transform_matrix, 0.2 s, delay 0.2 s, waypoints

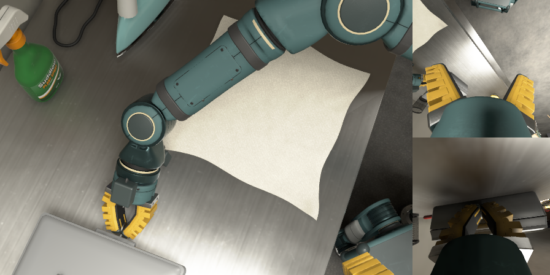R 720 -320 34, 52 56 -64, -73 69 1, 0. L 461 -57 255, 0 0 -100, 0 100 0, 87. Camera 633 -138 866, -11 -31 -94, -92 38 -2
right matrix: -0.450 -0.727 0.519 0.720 -0.460 0.687 0.562 -0.320 -0.765 0.014 -0.643 0.034; gripper: 0.000
left matrix: -1.000 0.000 0.000 0.461 0.000 1.000 0.000 -0.057 0.000 0.000 -1.000 0.255; gripper: 0.087

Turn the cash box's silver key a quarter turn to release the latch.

right matrix: -0.634 -0.634 0.444 0.720 -0.291 0.727 0.622 -0.320 -0.717 0.265 -0.645 0.034
